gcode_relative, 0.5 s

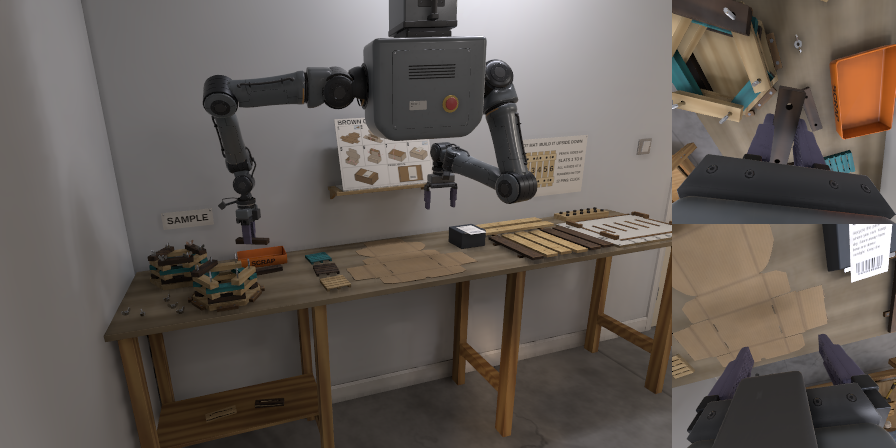R 263 -184 229, 0 0 -100, 0 -100 0, 94. L 244 562 164, 0 1 -100, 94 -33 0, 29. Base. Camera -1219 447 620, 95 -14 -28, -15 -99 -5

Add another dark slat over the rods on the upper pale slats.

T2 G91 G1 X-55.7 Y34.0 Z-9.2 A-0.2 B0.0 C-30.9 S20.0
